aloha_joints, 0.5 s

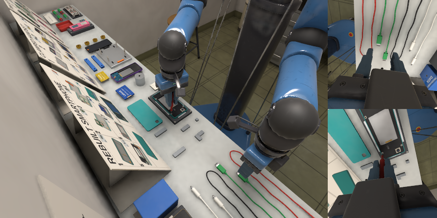R joints -35 6 92 0 -98 139, 404 12 98, 0 0 -100, -97 24 0, 13. L joints 20 -3 103 0 -100 69, 396 332 102, 0 0 -100, 100 -1 0, 43. Torso joints 786. Base. Camera 693 349 605, -38 -50 -78, -78 63 -2
[0.356, -0.052, 1.800, 0.003, -1.749, 1.207, 0.46, -0.614, 0.111, 1.598, -0.002, -1.711, 2.427, 0.14, 0.786, 0.000, 0.000, 0.000]

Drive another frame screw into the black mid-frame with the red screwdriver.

[0.356, -0.052, 1.800, 0.003, -1.750, 1.207, 0.46, -0.614, 0.111, 1.617, -0.002, -1.728, 2.368, 0.00, 0.786, 0.000, 0.000, 0.000]
